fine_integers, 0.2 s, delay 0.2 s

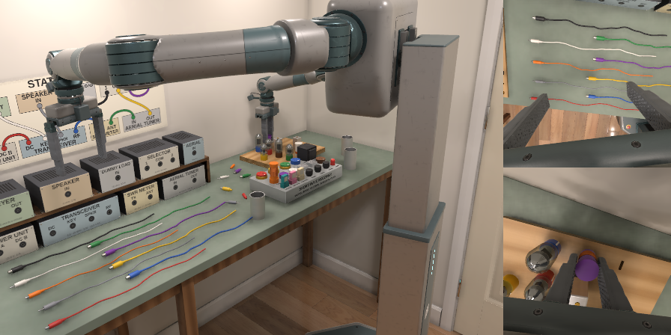R 677 -554 882, 0 0 -100, -9 -100 0, 32. L 653 501 1143, 0 0 -100, 0 -100 0, 128. Base. Camera -340 1255 1577, 49 -79 -37, -86 -51 -3
67684,-55447,88152,-31366,1417,56,3237,65289,50129,114264,-31412,-24,24,12800,0,0,0

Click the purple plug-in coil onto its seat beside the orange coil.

67458,-55269,93284,-31367,1422,65,2247,65290,50115,114266,-31418,-23,38,12800,-1,-1,0
